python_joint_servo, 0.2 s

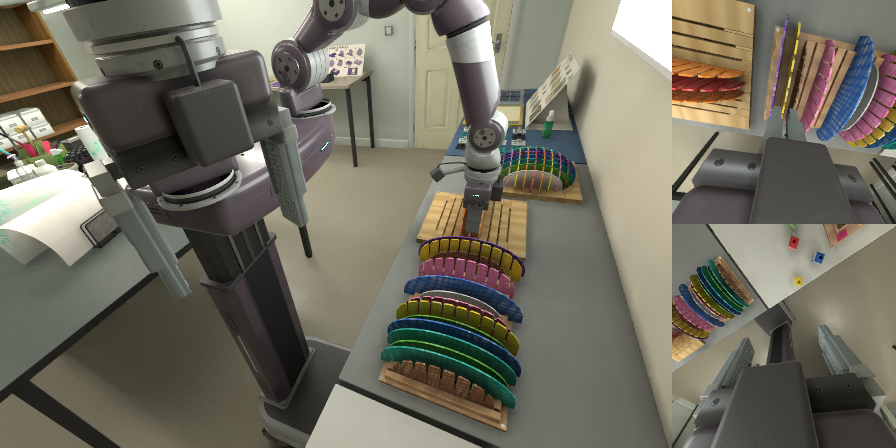R joints 36 -4 10 119 0 55 -10, 290 -353 476, 0 0 -100, -43 -90 0, 94. L joints -5 51 23 88 -1 18 4, 463 152 156, 0 1 -100, -5 -100 -1, 10. Torso joints 944. Base. Camera 451 -490 613, -39 72 -58, 91 39 -13
right.servo_j([0.621, -0.070, 0.182, 2.080, 0.001, 0.954, -0.180])
right.gripper.move(0.094)
left.servo_j([-0.092, 0.894, 0.402, 1.528, -0.021, 0.314, 0.065])
left.gripper.move(0.010)
torso.move(0.944)
base.move(0.000, 0.000, 0.000)

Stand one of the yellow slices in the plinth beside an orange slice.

right.servo_j([0.621, -0.070, 0.183, 2.079, 0.001, 0.955, -0.181])
left.servo_j([-0.091, 0.975, 0.405, 1.476, 0.011, 0.283, 0.017])
